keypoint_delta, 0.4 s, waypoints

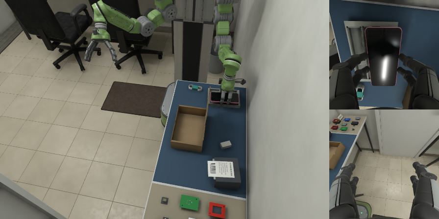R -372 802 983, -4 68 -73, -100 0 6, 126, tips 18 -74 147, 18 74 147, -18 74 147, -18 -74 147. L 298 1034 896, 0 100 -1, -15 -1 -99, 68, tips 19 40 146, 18 -44 146, -18 -43 146, -18 41 146. Base. Camera 1091, -4 79 62, 100 5 0

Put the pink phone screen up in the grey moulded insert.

R500500499500501501500501501t500500500i500500500m500500500r500500500 L500500511503501516498500487t500488498i500518498m500517498r500485498 B500500500
